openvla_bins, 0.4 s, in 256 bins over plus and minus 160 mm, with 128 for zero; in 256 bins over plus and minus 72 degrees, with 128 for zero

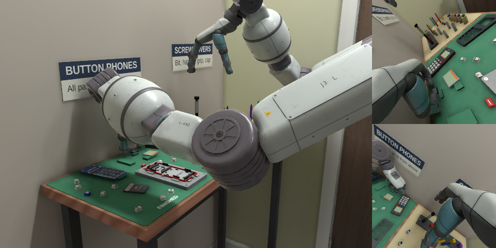R 80 -189 1068, 1 97 25, -87 -12 47, 119, tips 21 -14 152, 30 130 154, 6 130 155. L -169 83 1013, -13 93 35, -50 24 -83, 11, tips 24 -36 133, 26 -81 135, 9 -54 93. Camera 1146, -1 -97 -25

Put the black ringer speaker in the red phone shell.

128 128 128 128 128 128 255 128 128 128 128 128 128 128 128 128 128 132 129 128 128 128 24 128 127 128 128 128 128 128 128 128
